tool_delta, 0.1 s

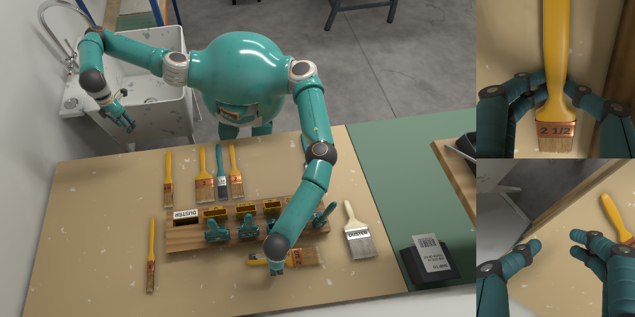R -479 830 602, 0 100 -1, 89 0 -46, 34, tips 0 -26 145, 12 25 146, -12 25 146. L 81 994 133, 6 100 0, -4 0 100, 17, tips 0 17 144, 12 -18 145, -12 -15 146. Base. Camera 1010, -4 88 47, 100 5 0

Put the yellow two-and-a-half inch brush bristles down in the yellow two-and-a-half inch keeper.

R500500500t500501500i500500500m500499500 L499496468501499500485t500480491i500515495m500519492 B500500500
